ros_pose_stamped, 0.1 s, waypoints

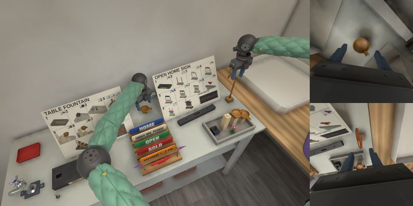R 736 -486 213, -4 1 -100, -13 -99 0, 45. L 959 37 70, 0 0 -100, 27 -96 0, 82. Camera 251 278 924, 60 -27 -75, -49 -87 -8
right_pose: {position: {x: 0.7356, y: -0.4858, z: 0.2133}, orientation: {x: -0.998, y: 0.064, z: 0.021, w: 0.001}}
right_gripper: {position: 0.0454}
left_pose: {position: {x: 0.9592, y: 0.0366, z: 0.0696}, orientation: {x: -0.991, y: -0.134, z: 0.000, w: 0.002}}
left_gripper: {position: 0.0820}

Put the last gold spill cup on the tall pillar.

right_pose: {position: {x: 0.7359, y: -0.4858, z: 0.2139}, orientation: {x: -0.998, y: 0.064, z: 0.021, w: 0.001}}
left_pose: {position: {x: 0.9592, y: 0.0366, z: 0.0636}, orientation: {x: -0.991, y: -0.135, z: 0.001, w: 0.002}}
